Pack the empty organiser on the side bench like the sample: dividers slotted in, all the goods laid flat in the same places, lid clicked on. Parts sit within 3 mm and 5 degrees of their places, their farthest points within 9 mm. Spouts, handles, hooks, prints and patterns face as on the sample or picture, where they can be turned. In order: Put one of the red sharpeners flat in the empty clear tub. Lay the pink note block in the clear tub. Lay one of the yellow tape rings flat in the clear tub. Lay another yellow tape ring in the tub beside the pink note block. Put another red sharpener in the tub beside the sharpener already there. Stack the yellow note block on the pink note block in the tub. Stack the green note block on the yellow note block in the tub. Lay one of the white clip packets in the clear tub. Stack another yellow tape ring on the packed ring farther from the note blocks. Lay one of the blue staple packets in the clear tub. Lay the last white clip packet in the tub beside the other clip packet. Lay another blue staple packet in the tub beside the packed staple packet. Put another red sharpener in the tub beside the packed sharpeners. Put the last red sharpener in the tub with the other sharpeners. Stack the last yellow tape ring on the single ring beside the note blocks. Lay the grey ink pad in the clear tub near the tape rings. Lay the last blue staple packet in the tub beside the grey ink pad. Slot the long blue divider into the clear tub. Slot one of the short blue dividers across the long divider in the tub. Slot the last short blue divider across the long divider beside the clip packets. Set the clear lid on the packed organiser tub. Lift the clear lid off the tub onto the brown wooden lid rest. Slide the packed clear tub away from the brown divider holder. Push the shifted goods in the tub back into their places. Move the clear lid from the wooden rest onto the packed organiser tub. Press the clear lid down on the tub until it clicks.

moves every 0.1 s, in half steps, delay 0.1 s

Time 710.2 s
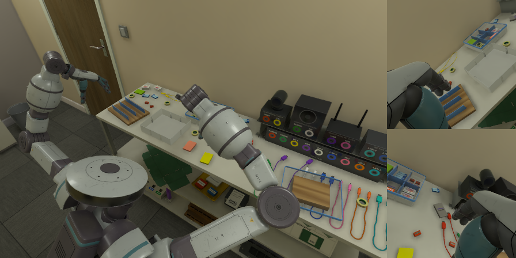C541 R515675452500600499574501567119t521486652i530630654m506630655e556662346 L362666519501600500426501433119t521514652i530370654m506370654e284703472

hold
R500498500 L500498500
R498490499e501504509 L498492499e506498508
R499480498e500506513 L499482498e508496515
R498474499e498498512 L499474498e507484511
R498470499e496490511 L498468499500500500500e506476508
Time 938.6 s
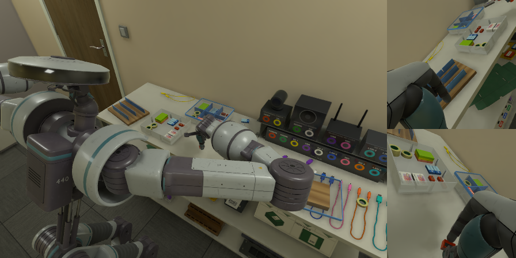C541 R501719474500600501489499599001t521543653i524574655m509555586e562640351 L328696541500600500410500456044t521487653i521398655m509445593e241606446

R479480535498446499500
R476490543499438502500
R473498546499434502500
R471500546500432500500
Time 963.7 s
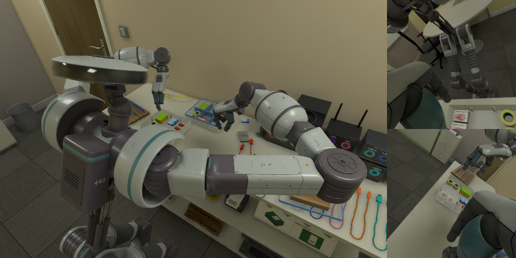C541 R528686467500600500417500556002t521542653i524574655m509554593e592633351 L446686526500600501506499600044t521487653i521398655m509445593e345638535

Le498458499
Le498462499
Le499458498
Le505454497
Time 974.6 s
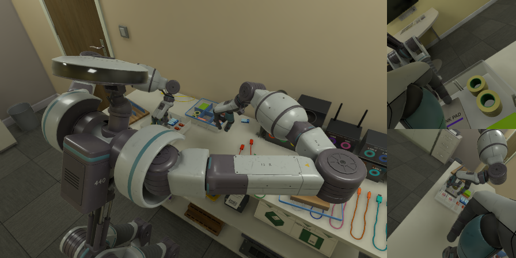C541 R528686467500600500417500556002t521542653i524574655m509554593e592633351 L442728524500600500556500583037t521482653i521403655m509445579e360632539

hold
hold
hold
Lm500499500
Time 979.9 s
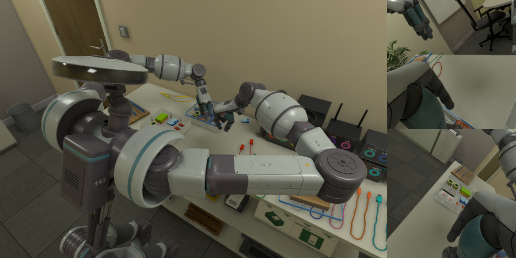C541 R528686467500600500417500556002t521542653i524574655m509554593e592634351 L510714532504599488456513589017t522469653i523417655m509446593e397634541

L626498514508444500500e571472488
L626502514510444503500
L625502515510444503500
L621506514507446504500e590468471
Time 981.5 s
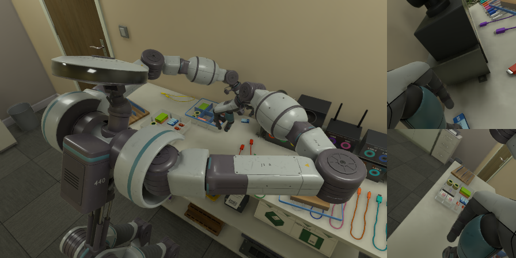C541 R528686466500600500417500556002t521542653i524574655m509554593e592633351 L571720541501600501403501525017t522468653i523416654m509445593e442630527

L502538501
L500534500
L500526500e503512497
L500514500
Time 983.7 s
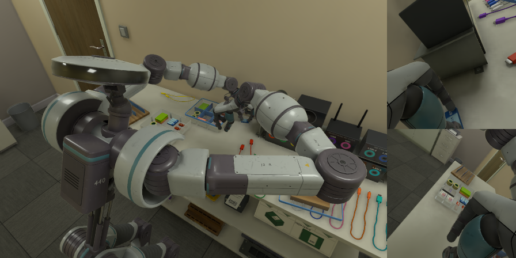C541 R528686467500600500417500556002t521542653i524574655m509554593e592633351 L571730541501600501403501524011t521465653i524421655m509446585e444636526

L498500499
L500494500500500500500m500500496
L502482501
L500468500m500499497
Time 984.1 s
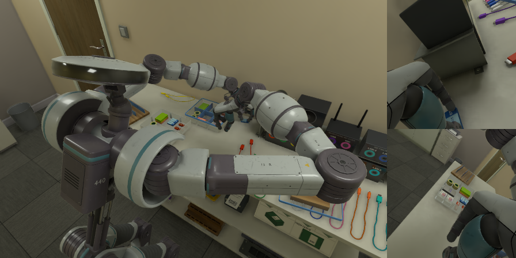C541 R528686467500600500417500556002t521542653i524574655m509554593e592633351 L571729541501600501403501524011t521465653i524421655m509446581e443636526

L496448499
L488432498e481450509
L469434499500502500500e466444515
L446448498500506500500e445452523
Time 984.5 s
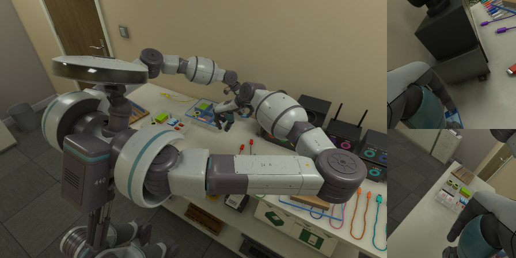C541 R528686467500600500417500556002t521542653i524574655m509554593e592633351 L570717541502600501403501524012t521465653i524421655m509445579e441629527

L418470496500508500500e424460531
L397484495498508501500e404464533
L381494493498510501500e393476534
L373500492498512501500e384486531
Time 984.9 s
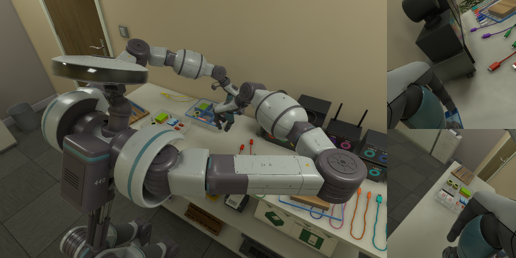C541 R528687467500600500417500556002t521542653i524574655m509554593e592633351 L551711539502600501404501529012t521465653i524421655m509445579e425618533

L371500492498512501500e379490526
L373498492498510501500e383490519
L371502490498510501500e381498514
L373498492499512502500e383500508
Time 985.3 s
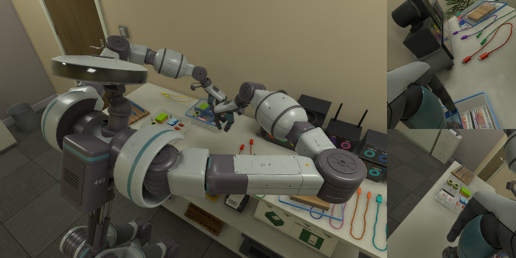C541 R528686467500600500417500556002t521542653i524574655m509554593e592633351 L524711537502600501407502536012t521465653i524421655m509445579e400615539

L371504492499512502500e382506503
L373500492498512501500e382508497
Re501498498 L370502494498512501500e382508489
L370502494499510502500
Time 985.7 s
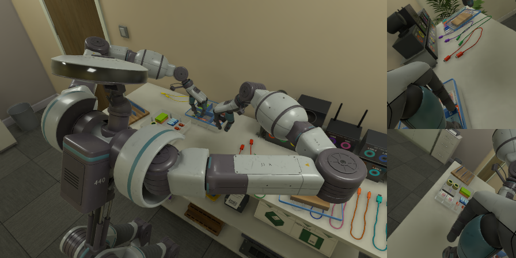C541 R528686467500600500417500556002t521542653i524574655m509554593e591633351 L496711535502600501410502544012t521465653i524421655m509445579e373615539

L373502492499510504500
L373500492497512503500e386516469
L373502492498512501500e388518463
L379506492499510502500e393520459
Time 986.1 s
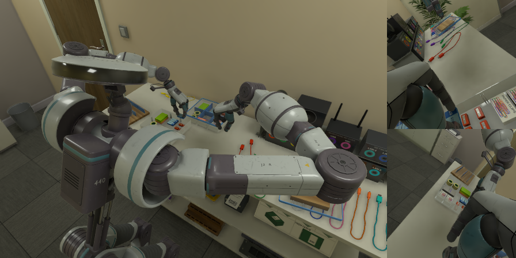C541 R528687467500600500417500556002t521542653i524574655m509554593e592633351 L469711533502600500414501551012t521465653i524421655m509445579e347618534

L403512495499508502500
L432522496
L466514500
L489508501e494510498
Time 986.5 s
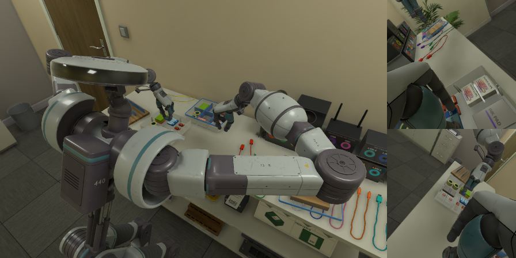C541 R528686467500600500417500556002t521542653i524574655m509554593e592634351 L450714532502600500416501555012t521465653i524421655m509445579e328623527

Le501506502
hold
hold
L499514502
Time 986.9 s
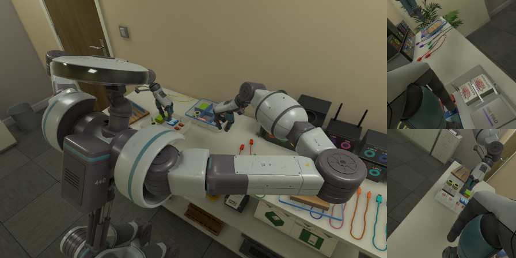C541 R528686467500600500417500556002t521542653i524574655m509554593e592633351 L450715532501600500416501555012t521465653i524421655m509445579e327624526

L499528502
L500542500
L502546501
L500544500
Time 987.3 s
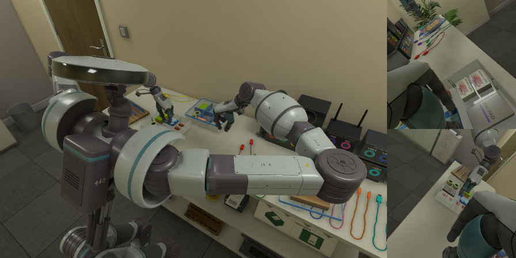C541 R528686467500600500417500556002t521542653i524574655m509554593e592633351 L450721532501600500416501555012t521465653i524421655m509445579e328626527

L500538500e511508505
Re500500500 L500526500
L500514500e505498504
Re500506500 Le503498503
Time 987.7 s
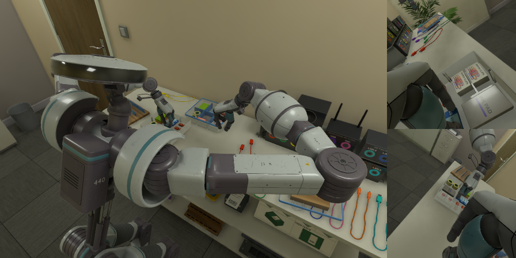C541 R528687467500600500417500556002t521542653i524574655m509554593e591633351 L450729532501600500416501555012t521465653i524421655m509445579e330628528

hold
hold
hold
hold
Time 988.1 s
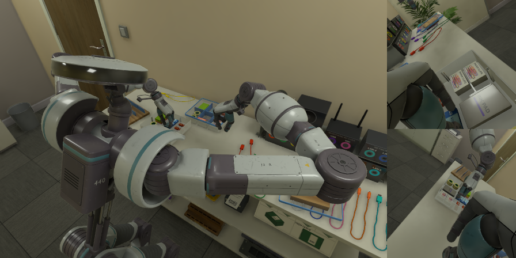C541 R528687467500600500417500556002t521542653i524574655m509554593e592633351 L450729532501600500416501555012t521465653i524421655m509445579e331628528

Lm500499500
L498500499t501493498i501506498m500500503
Lt500499499i499499499m500501508
Lt500503500i499495500m500501509
Lt500504500i499494500
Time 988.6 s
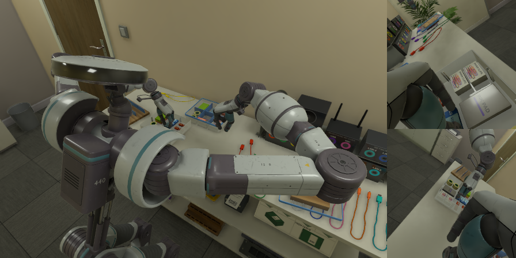C541 R528686467500600500417500556002t521542653i524574655m509554593e592633351 L450729532501600500416501555012t521465653i524420655m509445582e330628528

hold
Lm500500503
hold
Lm499500503
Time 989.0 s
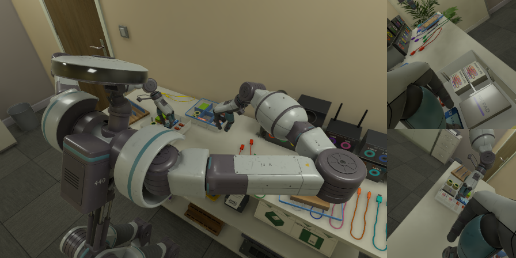C541 R528686467500600500417500556002t521542653i524574655m509554593e592633351 L450729532501600500416501555018t521469653i523415655m509446589e330628528

Li500501500m499500503
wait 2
L500488500
L502472501
L507454504501506502500
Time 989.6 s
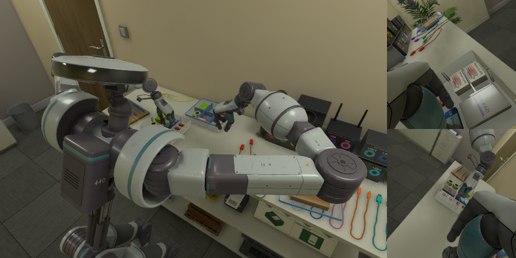C541 R528686467500600500417500556002t521542653i524574655m509554593e592633351 L450728532501600500416501555018t521469653i523415655m508446593e330628528

L515444507503512505500t500502500i499498500
L533446516508526509500t500506500i499494500e551464524
L551458526511540512500t500509500i498491500e593462539
L569474534517556518500t500511500i499489500e632464547
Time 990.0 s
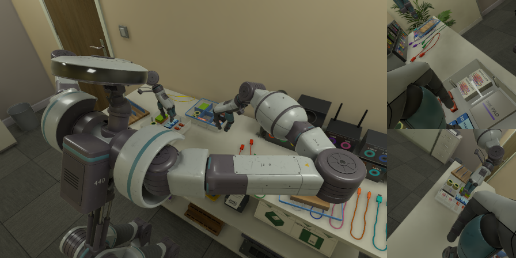C541 R527686467500600500417500556002t521542653i524574655m509554593e592633351 L453717534498600503422497563021t521471653i522413655m508446593e334623530

L582488540521566519500t500511500i499489500e658464544
L580498539524564516500t500511500i500489500e649472533
L567498533524556511500t500511500i500489500e624478519
L545498522517540507500t500511500i500490500
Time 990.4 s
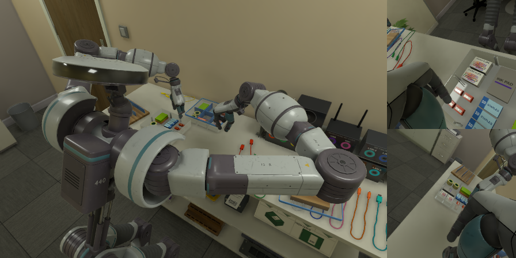C541 R528687467500600499417500556002t521542653i524574655m509554593e592634351 L469714543492598520458478588041t521484653i521399655m508446593e364617538

L527498515511526504500
hold
L503500503
L500502500502500501500
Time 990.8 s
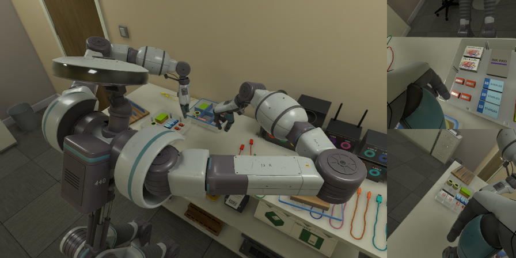C541 R528686467500600500417500556002t521542653i524574655m509554593e592634351 L476713547494595530478469593056t521494653i521390655m508446593e376615539

hold
hold
L500504500
L500510500
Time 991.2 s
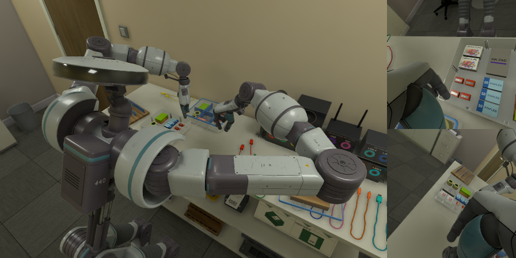C541 R528686467500600500417500556002t521542653i524574655m509554593e592634351 L476713547493595531478468592057t521495653i521390655m508446593e376615539

L501518498
L502524499
L502528501
L500530500e506510502
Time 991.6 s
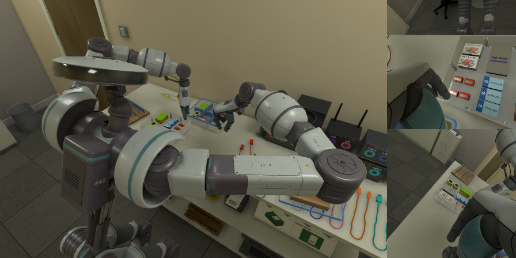C541 R528686467500600500417500556002t521542653i524574655m509554593e592634351 L476716547493595531478468592057t521495653i521390655m508446593e376617540

L498530499e506510502
L500526500e504508501
L500524500e506510502
L502514501
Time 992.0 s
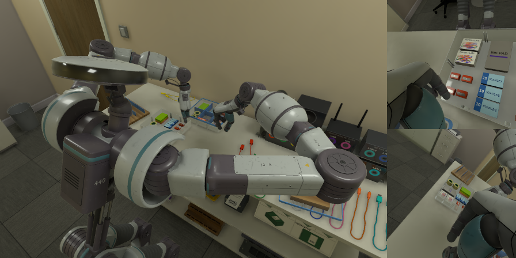C541 R528687467500600500417500556002t521542653i524574655m509554593e592633351 L476723547493595531478468592057t521495653i521390655m508446593e378619540

L500512500
L500506500
hold
hold
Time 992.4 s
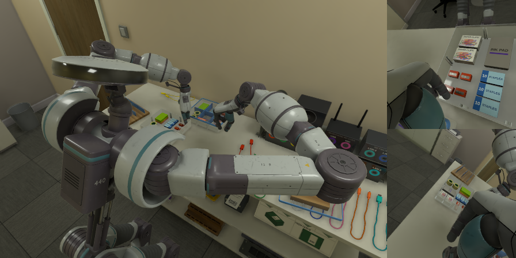C541 R528686467500600500417500556002t521542653i524574655m509554593e592633351 L476725547493595531478468592057t521495653i521390655m508446593e379620541

hold
hold
L499500498
hold
L499500498
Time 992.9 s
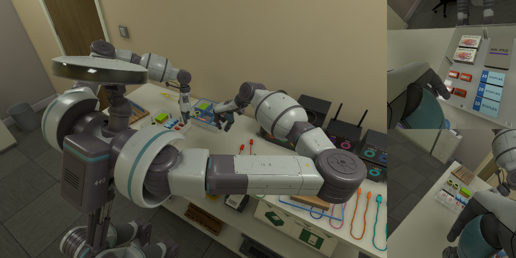C541 R528686467500600500417500556002t521542653i524574655m509554593e592633351 L476725547493595531478468592057t521495653i521390655m508446593e378620541

hold
hold
hold
L500492500
L500480500
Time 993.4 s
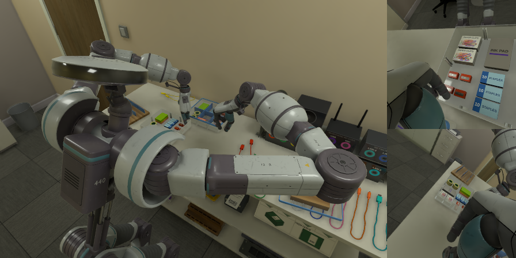C541 R528686467500600500417500556002t521542653i524574655m509554593e592633351 L476725546493595531478468592057t521495653i521390655m508446593e378620540

L500462500
L500448500e495474496
L500440500e493470496
Re501498498 L500440500e491470495
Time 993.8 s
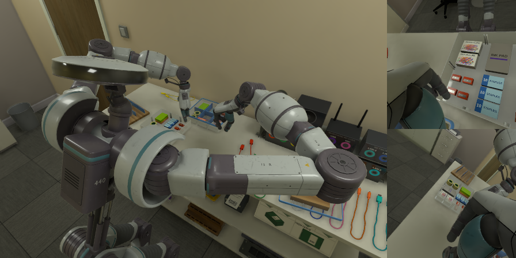C541 R528686467500600500417500556002t521542653i524574655m509554593e592633351 L476718546493595531478468592057t521495653i521390655m508446593e376617540

L498448499e491476495
L500456500e493482496
L499468502e497486497
L498484499e501490498
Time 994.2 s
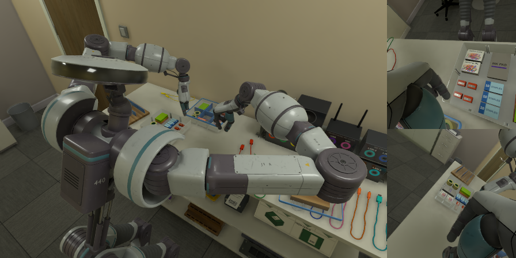C541 R528686467500600500417500556002t521542653i524574655m509554593e592633351 L476706546494595531478468592057t521495653i521390655m508446593e374612539

L502490501e502492499
Le502502501
hold
L499498502
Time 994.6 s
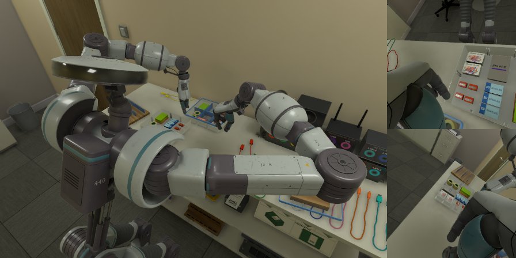C541 R528687466500600500417500556002t521542653i524574655m509554593e592633351 L476704546493595531478468592057t521495653i521390655m508446593e374611539

hold
hold
Li500499500m500500501
Lt500505501i502494501m500499514
Lt500511500i505490500m499487538
